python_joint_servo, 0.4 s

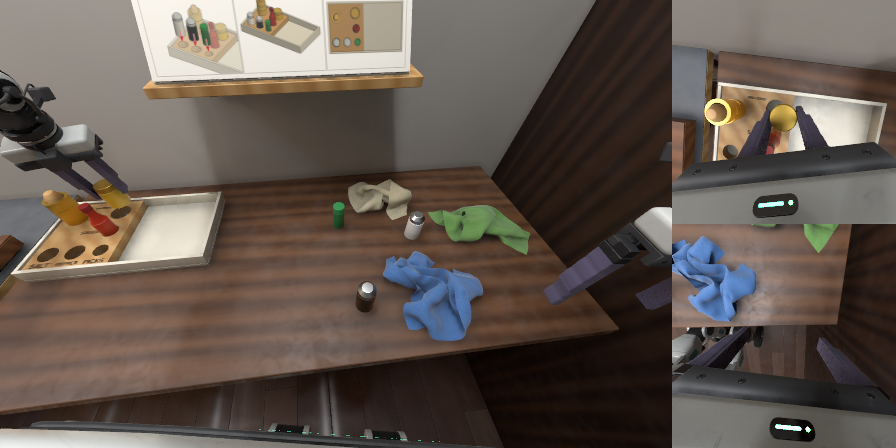R joints -2 127 -7 125 117 -63 26, 328 -388 958, 0 -1 -100, 0 -100 1, 128. L joints 91 61 -91 56 -94 76 20, 573 581 913, 24 11 -97, 42 -91 0, 45. Torso joints 338. Base. Head 3 49. Camera 148 4 1304, 66 3 -75, 5 -100 0
right.servo_j([-0.036, 2.217, -0.130, 2.179, 2.049, -1.097, 0.459])
right.gripper.move(0.128)
left.servo_j([1.583, 1.072, -1.589, 0.972, -1.646, 1.320, 0.349])
left.gripper.move(0.045)
torso.move(0.338)
base.move(0.000, 0.000, 0.000)
head.move(0.052, 0.850)

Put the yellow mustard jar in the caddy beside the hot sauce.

right.servo_j([-0.035, 2.217, -0.131, 2.179, 2.049, -1.097, 0.458])
left.servo_j([1.535, 1.066, -1.582, 0.887, -1.628, 1.268, 0.270])
left.gripper.move(0.025)
head.move(0.050, 0.848)
